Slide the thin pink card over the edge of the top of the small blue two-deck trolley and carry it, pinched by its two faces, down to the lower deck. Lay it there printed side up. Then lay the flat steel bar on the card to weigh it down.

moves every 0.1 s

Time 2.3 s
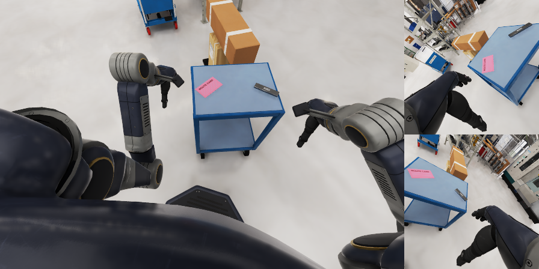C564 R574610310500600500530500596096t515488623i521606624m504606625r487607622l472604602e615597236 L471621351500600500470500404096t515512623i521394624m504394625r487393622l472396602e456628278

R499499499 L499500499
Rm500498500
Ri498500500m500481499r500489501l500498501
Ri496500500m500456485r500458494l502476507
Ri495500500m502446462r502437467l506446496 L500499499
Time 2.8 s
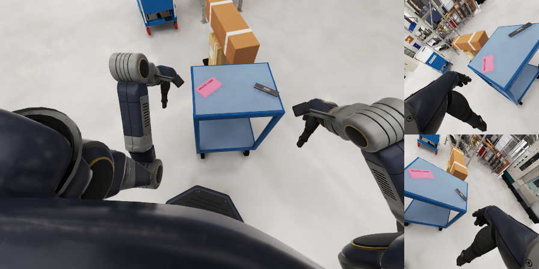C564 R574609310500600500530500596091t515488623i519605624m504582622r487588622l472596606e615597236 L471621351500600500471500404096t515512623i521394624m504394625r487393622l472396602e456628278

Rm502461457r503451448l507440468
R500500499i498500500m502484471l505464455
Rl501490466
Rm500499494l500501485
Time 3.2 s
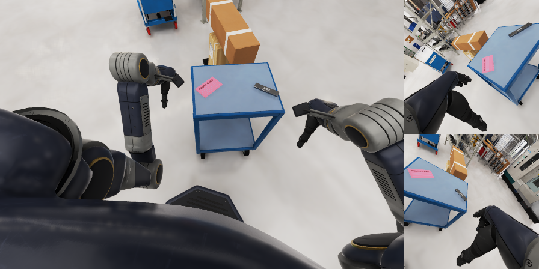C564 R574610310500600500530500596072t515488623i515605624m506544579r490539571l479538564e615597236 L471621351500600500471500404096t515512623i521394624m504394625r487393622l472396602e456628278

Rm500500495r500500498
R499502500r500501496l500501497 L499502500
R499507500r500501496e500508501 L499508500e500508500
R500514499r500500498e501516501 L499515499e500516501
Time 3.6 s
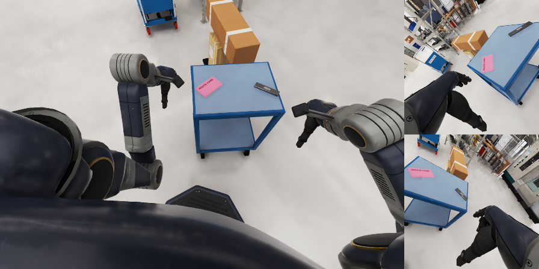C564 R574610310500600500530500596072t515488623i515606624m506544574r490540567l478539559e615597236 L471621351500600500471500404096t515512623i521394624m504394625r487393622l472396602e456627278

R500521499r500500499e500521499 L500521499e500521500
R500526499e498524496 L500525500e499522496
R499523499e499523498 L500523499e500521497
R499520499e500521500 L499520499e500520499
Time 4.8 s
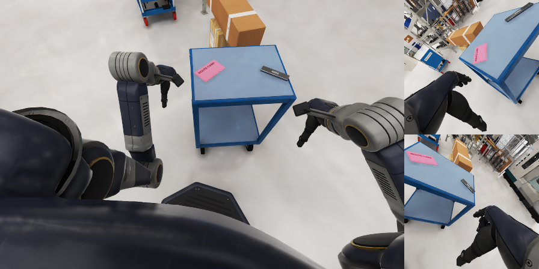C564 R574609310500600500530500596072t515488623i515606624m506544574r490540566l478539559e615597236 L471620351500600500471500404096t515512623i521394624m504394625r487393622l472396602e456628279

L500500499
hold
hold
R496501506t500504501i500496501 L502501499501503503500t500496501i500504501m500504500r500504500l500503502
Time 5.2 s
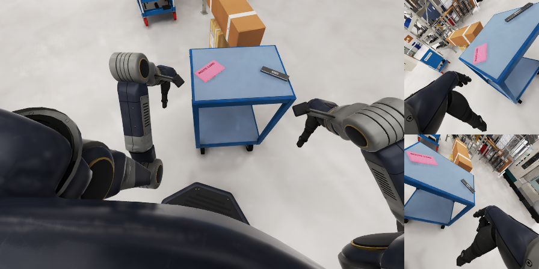C564 R574610310500600500530500596072t515488623i515605624m506544574r490540566l478539559e615597237 L471621351499600500470500405096t515512623i521395624m504394625r487393622l472396602e456628279

R490503514501500501500t500512502i500489502 L506502498502508508500t500489501i500512501m500512500r500512500l500509505
R482505525501501503500t500511501i500487501 L511503496504514514500t500489501i500513501m500512500r500512500
R476506535501501504500t500511499i500487495 L514504495505518518500t500488500i500511500m500512500r500512500l501509504
R473507540502501504500t500509494i500489490e489498539 L516506495505520520500t500488500i500511500m500512500r500512500l501510503
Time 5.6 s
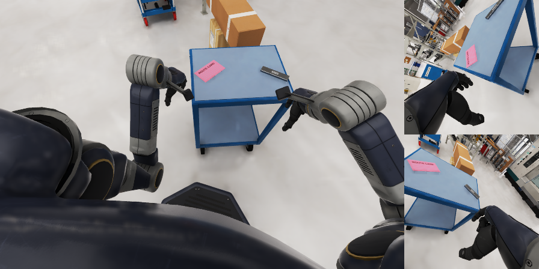C564 R565612323495600501530501595048t515503624i515587622m506544574r490540566l478539559e612598248 L475622350477597509450496414072t515497624i521410626m504409625r488409622l472407608e456628277

R471507542503501504500t500511487i501488483e486497538 L517507494505522522500t500488500i500511500m500512500r500512500l501511502
R471507543503501504500t501511484i501491487e483498537 L517507493505523523500t500488500i500511500m500512500r500512500l500512501
R471507543503502505500t500505491i500497493e481498535 L517506493505523522500t500489500i500512500m500512500r500512500l500511500
R471507543503502505500t499503495i499502500e480497533 L517506493504523522500t500490500i500512500m500512500r500512500l500511500
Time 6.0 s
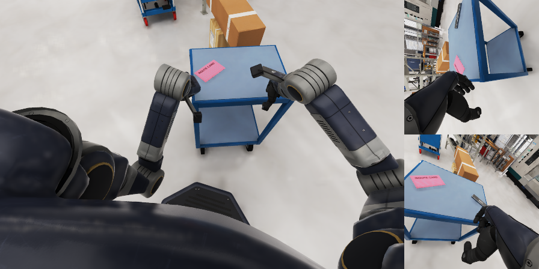C564 R552615342488599504533500595031t516514609i516577608m506544574r490540566l478539559e605596265 L482625348452583528427479435042t515482625i521426626m504425625r488425622l473423609e456629275

R471507543503501504500t500505498i500497499m500500499r500500499e478495531 L517507493503523522500t500491500i500506500m500505500r500505500l500504500
R471507543503501504500t500503498i500499500m501500500r500501500e477495529 L517508493503523522500t500497500i500504500m500504500r500504500l500504500
R471507543503501505500t500503500i500497499m500500499r500500499e475494528 L516508493503523522500t500497500
R471508543502501505500t500500499i500501500m500500501r500500501e474494527 L516507493502523522500t500498499i500503499
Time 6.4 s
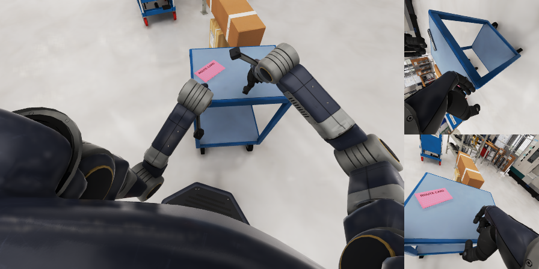C564 R541619359483598506534500594027t516518607i516576608m507544574r490540566l478539559e595593279 L488627346441565548420458458031t515477625i521431626m504431625r488430622l473428609e455629272

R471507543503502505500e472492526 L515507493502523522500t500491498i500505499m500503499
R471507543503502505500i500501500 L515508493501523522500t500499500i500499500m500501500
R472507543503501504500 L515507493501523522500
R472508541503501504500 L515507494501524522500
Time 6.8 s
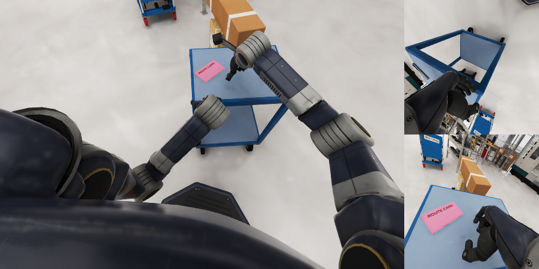C564 R526623381476597509536500593027t516518606i516576607m506544575r490540566l478539559e581589290 L496630344445541573431428488027t515474624i521432625m504432625r488431622l473429609e455629271

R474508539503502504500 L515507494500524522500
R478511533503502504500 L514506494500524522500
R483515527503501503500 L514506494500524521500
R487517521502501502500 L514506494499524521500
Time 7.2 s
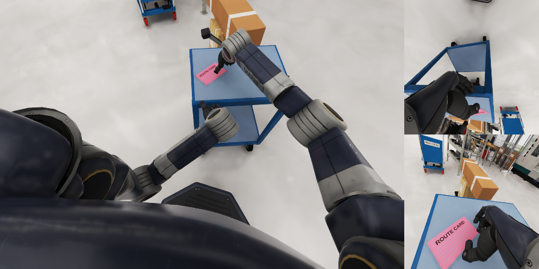C564 R517629395471595512537500593027t516518606i516576607m506544575r490540566l478539559e566585297 L504633342465525590459409509028t515475624i521431625m504432625r488431622l473429609e455629270

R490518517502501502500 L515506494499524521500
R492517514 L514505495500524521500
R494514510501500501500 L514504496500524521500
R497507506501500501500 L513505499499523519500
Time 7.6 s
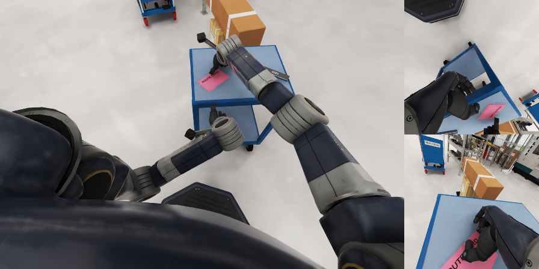C564 R513636401469594513537500593027t516518606i516576607m506544575r490540566l478539559e555583299 L511635341493519598495402519028t515475624i521431625m504432625r488431622l473429609e454629270

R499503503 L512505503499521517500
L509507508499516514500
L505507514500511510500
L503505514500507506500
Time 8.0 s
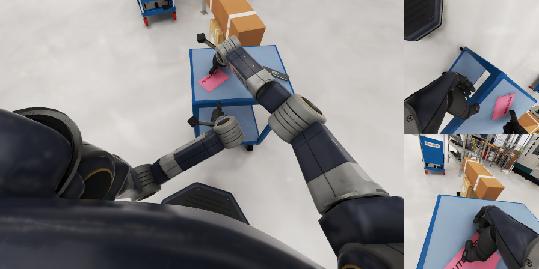C564 R512637401469594513538499593027t516518606i516576607m506544575r490540566l478539559e554583299 L515638346511520597518403518028t515475624i521431625m504432625r488431622l473429609e454629271

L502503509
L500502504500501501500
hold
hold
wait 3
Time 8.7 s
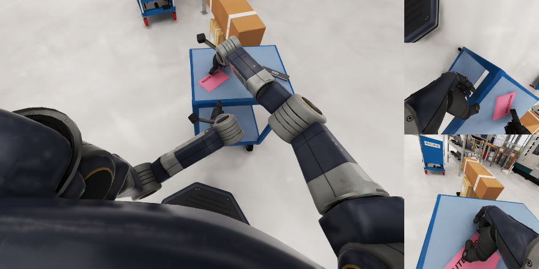C564 R513637401469594513538499593027t516518606i516576607m506544575r490540566l478539559e554583299 L515639348513521597520404518028t515475624i521431625m504432625r488431622l473429609e455629272

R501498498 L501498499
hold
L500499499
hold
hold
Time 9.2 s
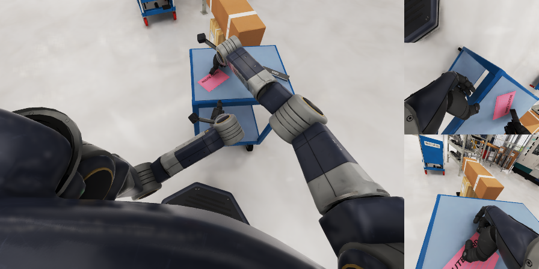C564 R513637401469594513538499593027t516518606i516576607m506544575r490540566l478539559e554583299 L515639348513521597520404518028t515475624i521431625m504432625r488431622l473429609e455629272

R501498493499500497500
R503497486498500494500
R506498478496501491500e514502498
R508499474495501489500e514500499
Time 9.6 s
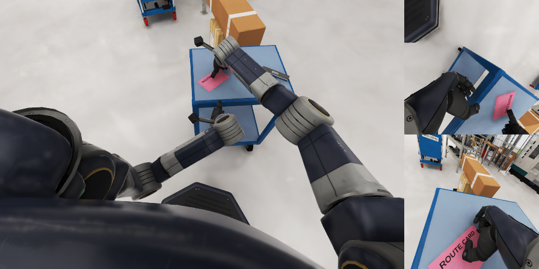C564 R514636396477597511538499592027t516518606i516576607m506544575r490540567l478539559e558584298 L515639348513521597520404518028t515475624i521431625m504432625r488431622l473429609e455629272

R507501478496500490500
R504503485497499493500
R502502492
hold
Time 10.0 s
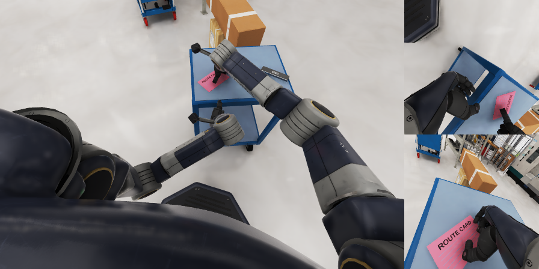C564 R517637389487599506538499593027t516518606i516576607m506544575r490540567l478539559e562585297 L515639348513521597520404518028t515475624i521431625m504432625r488431622l473429609e455629272

hold
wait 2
R500502499
R500504499
R500505499
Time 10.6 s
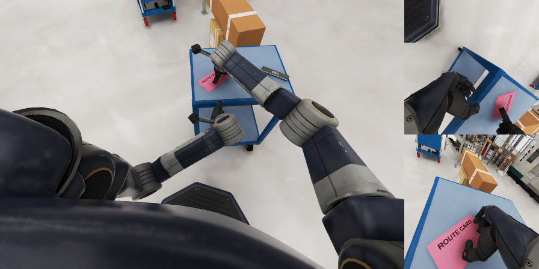C564 R517638389487599506538499593027t516518606i516576607m506544575r490540567l478539559e561585297 L515639348513521597520404518028t515475624i521431625m504432625r488431622l473429609e455629272

R500505499
R500505499
R500505499
R500499499
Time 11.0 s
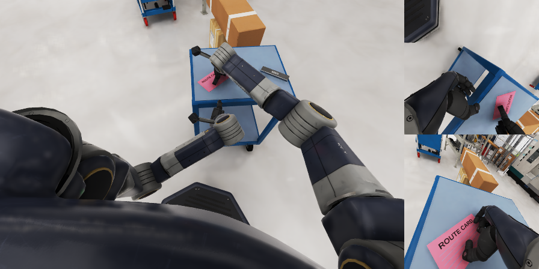C564 R517640389487599506537499593027t516518606i516576607m506544575r490540567l478539559e561586297 L515639348513521597520404518028t515475624i521431625m504432625r488431622l473429609e455629273

hold
hold
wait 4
R500501499
R500502498
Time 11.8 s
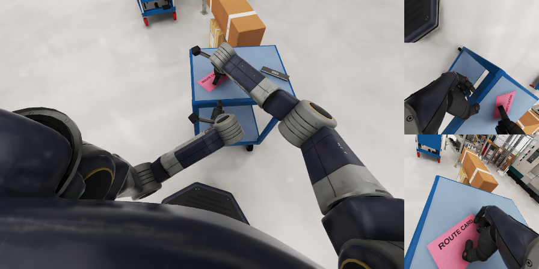C564 R517640389487599506538499593027t516518606i516576607m506544575r490540566l478539559e561586297 L515639348513521597520404518028t515475624i521431625m504432625r488431622l473429609e455629272

R501503495500498500500
R502503491499494499500
R503504486499489499500t500498500
R504504481500485500500
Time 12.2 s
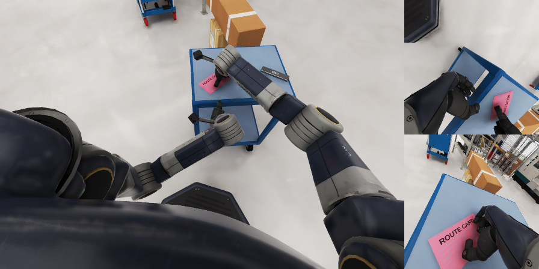C564 R518640385487599504526499597026t517519606i516576607m506544575r490540567l478539559e566588296 L515639348513521597520404518028t515475624i521431625m504432625r488431622l473429609e455629272

R504504478500483500500t500497501
R503504476500482500500t499497501
R503504476500482500500t499496501
R503504476499482500500
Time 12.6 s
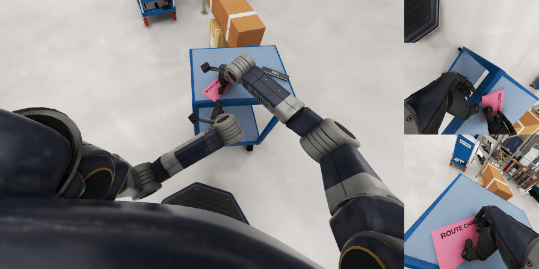C564 R519640375487599501500499600026t517519606i516576607m506544575r490540567l478539559e577594289 L515639348513521597520404518028t515475624i521431625m504432625r488431622l473429609e455629273

R502504476499482500500
R502504477500483500500t498496500
R502503481500487500500
R501503487500491500500
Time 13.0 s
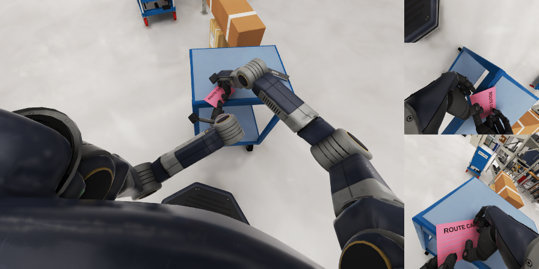C564 R520640367487599498478499598027t515518607i516576607m506544575r490540566l478539559e584597284 L515639348513521597520404518028t515475624i521431625m504432625r488431622l473429609e455629273

R500503493t499496500
Rt500496500
hold
R500504498
Rt501498500 Lt500499500i500502500m500502500r500502500l500501500
R501502498 Lt500496500i500505500m500505500r500505500l500505500
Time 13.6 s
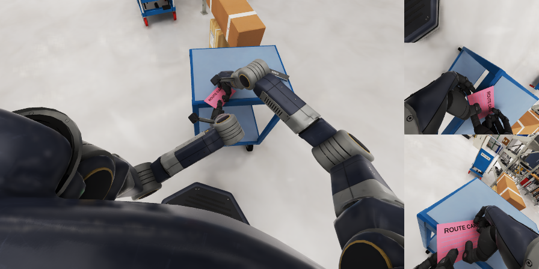C564 R519639366487599498476499597029t515516607i516576607m506544575r490540567l478539559e585597283 L515639348513521597520404518027t515474624i521432625m504432625r488431622l473429609e455629273

R501498498 L498500500i500505500m500505500r500505500
R504491500500501500500t501499499 L497500501t500496500i500505500m500505500r500505500l500505500
R509484503500504499500 L496499501t500496500i500505500m500505500r500505500l500505500
R520481508500509498500t500502499 L495499500t500496500i500505500m500505500r500505500l500506500
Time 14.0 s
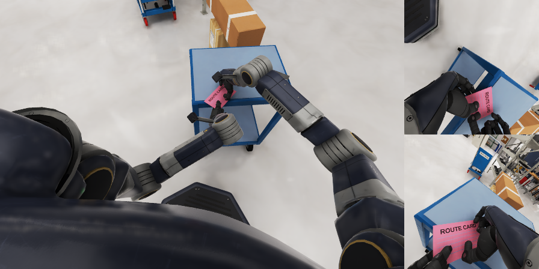C564 R522636367487599497479500598029t516516607i516576607m506544575r490540567l478539559e586596283 L514639348513521597520404518015t515469624i521438626m504439625r488438622l472435610e454629272

R532483514500514497500e508487504 L495499500t500496500i500506500m500505500r500505500l500506500
R543488518499517496500 L497500500t500496500i500506500m500505500r500505500l500506500
R550494520499519495500 Lt500496500i500506500m500505500r500505500l500506500
R552498521500520495500 Lt500496500i500506500m500506500r500506500l500506500
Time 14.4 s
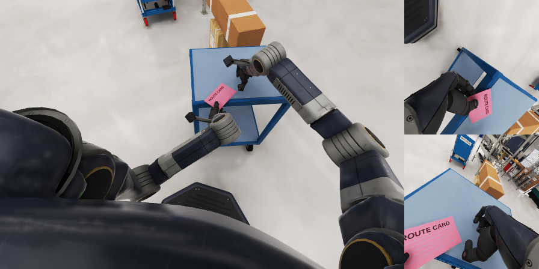C564 R540631374493600499503501600028t516517606i516576607m506544575r490540567l478539559e589591285 L513639348513521597520404518004t515464624i521445626m504446626r488445622l472443610e454629270

R552499522500519495500 Lt500496500
R552499522499519495500e500486508 Lt500495500
R552499521499519495500e498483511 Lt500494498i500505498m500501499r500505500l500504500
R548501519500517495500 Lt501487495i499509497m500503498
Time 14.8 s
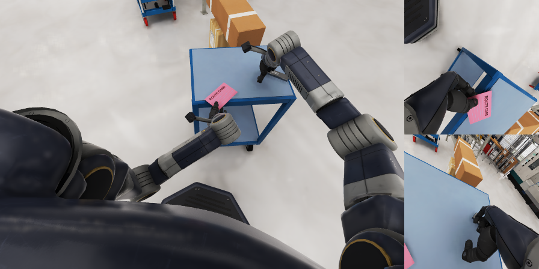C564 R564631384499600498533502594028t516517606i516576607m506544575r490540567l478539559e589585288 L513639348513521597520404518000t515462625i521448626m504449626r487450622l472448610e454629270

R541503517500514496500 Lt502480492i499512495m500505497
R531506513500510497500 Lt502481492
R523508509501507497500 Lt502480492i498514494m501506497r501504498
R514507506501504498500
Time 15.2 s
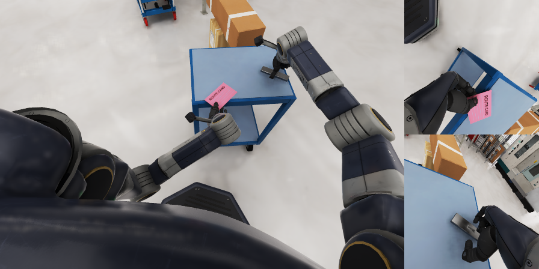C564 R578633390503600498547501588028t516517606i516576607m506544575r490540567l478539559e585582292 L513639348513521597520404518000t516461624i522448626m504449625r487452622l472451610e453629270

R507504503500502499500
R502502501 Lr500501499
hold
R500499499
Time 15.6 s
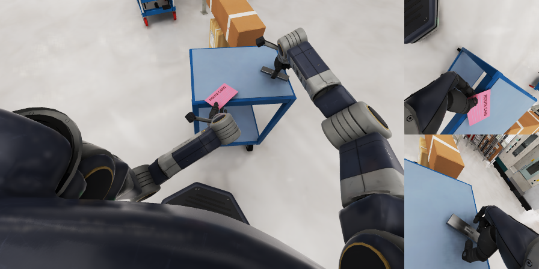C564 R581635392504600498550500587028t516517606i516576607m506544575r490540567l478539559e584582292 L513639348513521597520404518000t516461624i519448626m505450625r488454621l472451610e454629270

hold
hold
R500501499 L499498500
R500503499501501500500 L499497500
R499506499 L500494499
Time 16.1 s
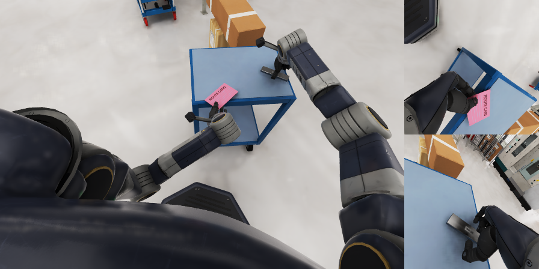C564 R581636392504600498550499586028t516517606i516576607m506544575r490540567l478539559e584582292 L513638348513521597520404518000t516461624i519448626m505450625r487454621l472451610e454629271

R499509499 L500491499
R500509499 L500490499t501481492r500500501
R500508499t500501500i500498500 L501490498500501500500
R500505499t500505500i500495500 L504491495500502500500
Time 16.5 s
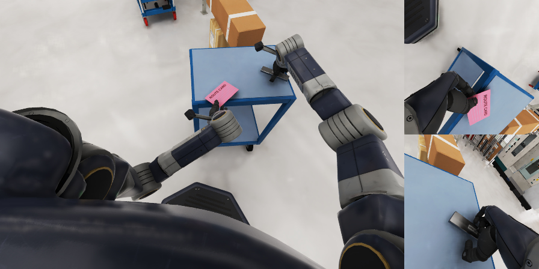C564 R581640392504600498550499586027t516518606i516576607m506544575r490540567l478539559e583584292 L513634348514521597520404518000t515461624i519448626m505450625r487453622l472451610e454629272

L508493492500504500500
Rt501504500i501495501 L511495489500505500500
Ri501496501 L512496488500506500500
Ri500500501 L512496487499507500500
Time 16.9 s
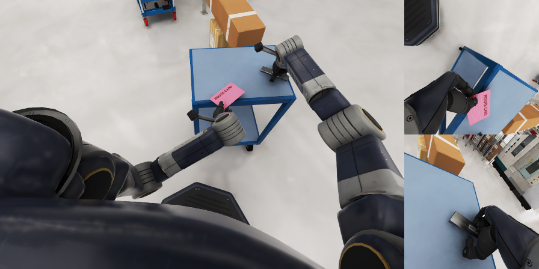C564 R581640392504600499550499586020t517523606i517571608m506544575r490540567l478539559e583584292 L518632344521521596522404517000t515461624i519448626m505450625r487453622l472451610e455629273

Rt500497500i500499500 L513496487499507500500
Rt499501499i500496498m500500498r500500498l501500499 L513496487500507500500
Rt500506498i501491497m500500497r500500497l501500497 L512498487500507501500i501515494m500504498r500501499
Rt501509498i502490497m500500497r500500497 L511500488499508501500
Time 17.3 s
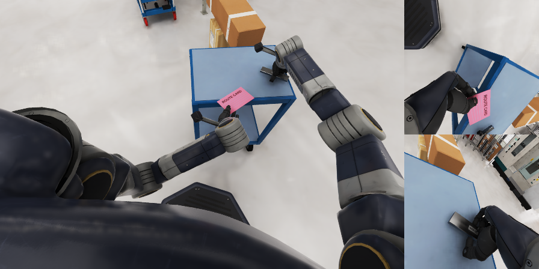C564 R581641392504600498550499586016t516524605i517567606m506544573r490540565l479539558e583584292 L524631338531522593524404515000t516461624i521448626m505450625r487453622l472451610e455629273

Rm500500497r500500497l501500497 L510502490499509500500t500481492i499514494
Rt501510498i501491497m500500497r500500497 L509504490499509500500i496510496r501503498
Ri501490497m500500497r500500497l500500498 L508504491499510500500
R499495499t501510497i502489496m500500497r500500497l500500498 L508505491499511500500
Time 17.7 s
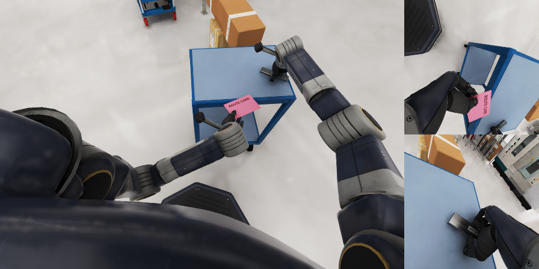C564 R581640392504600498550499586015t516525606i517566607m506544569r490540561l479539555e583584292 L529632334544524587526404513000t516461624i522448626m504450625r487453621l472451610e454629271

R500490499m500500497r500500497l500500498 L508506492500511500500i498513494r501502499
R500483496501499500500 L507505492500509500500
R501478489500497500500m500500497r500501498l500501498 L506504493499508500500
R502477476500492500500e529503481 L505502495499506500500
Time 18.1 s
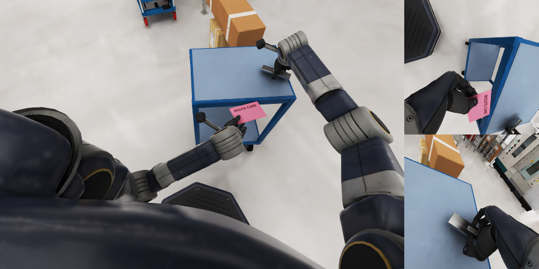C564 R581635389504600499549499587014t517526607i518566608m506544566r491540558l479540553e587584290 L533635330556525579528405510000t516461624i522449626m504450625r488453622l472451610e452630267

R502479462500487500500e539510468 L502501497500503500500
R503486450500484500500m500501498r499501499l500501499e540517458
R503492444500482500500e536520451
R503497441499481500500e530520447
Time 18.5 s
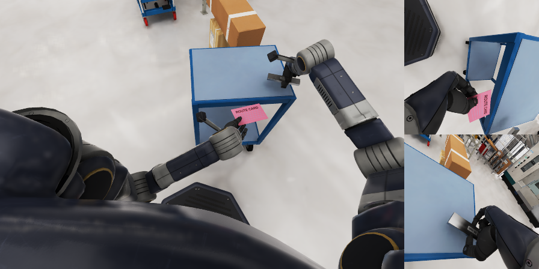C564 R583628370505600501527498596015t517526607i518566608m506545563r490541557l478541551e604590272 L533635329558525578529405510000t516461624i522449626m504450625r488453622l472451610e451630266

R503500441499480500500r500502499l500501500e523519446
R502502446499481501500e517515448
R502502453499484501500e511511454
R501501466499489500500
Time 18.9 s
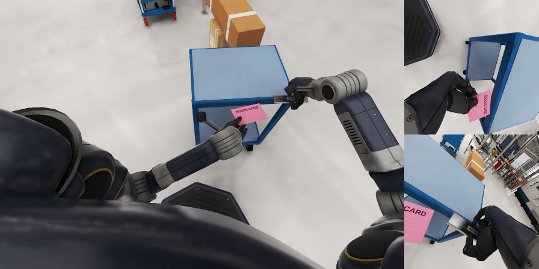C564 R584629349505600502503498600015t517526607i518566608m506545563r490543556l478542551e612598249 L533635330558525578529405510000t516461624i522449626m504450625r488453622l472451610e451630266

R500500481499493500500 L499500499
R499500492
hold
hold
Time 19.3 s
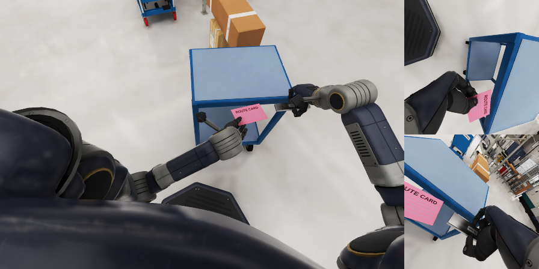C564 R584630341505600502494499600015t517526607i518566608m506545563r490543556l478542551e612599244 L533636330558525578529405510000t516461624i522449626m504450625r488453622l472451610e451630266

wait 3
L499500500
L498500500
hold
hold
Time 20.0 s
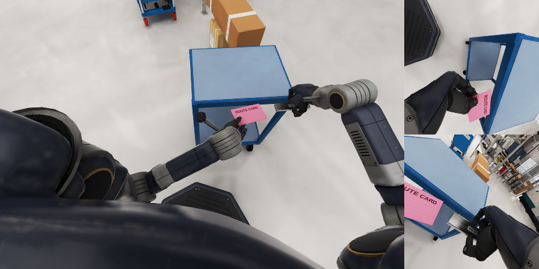C564 R584630341505600501494499600015t517526607i518566608m506545563r490543556l478542551e612599244 L533636330558525578529405510000t516461624i522449626m504450625r488453622l472451610e451630266

hold
R499500500 L499500499
R499503499e501503501 L499503499e501505502
R499506499e501507501 L500508500e501509502
R499509500e500511501 L500511500e501512502
